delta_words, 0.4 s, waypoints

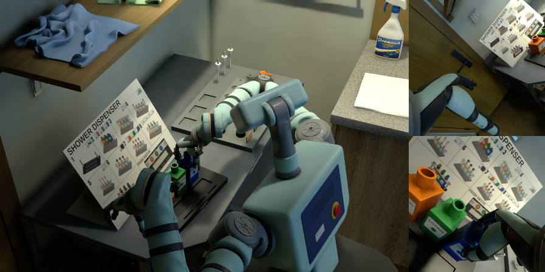R -83 1237 1457, 1 100 -1, -82 1 57, 46, tips 13 9 104, 18 67 105, 3 68 105. L -199 1014 968, 0 100 0, 84 0 -55, 81, tips 13 10 103, 18 -89 104, 3 -90 105. Base. Camera 1329, -1 61 79, 100 2 0

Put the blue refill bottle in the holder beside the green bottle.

R left 1 down 4 tipaway 0 close 15t501510499i500493499m500497500 L right 0 B500500500
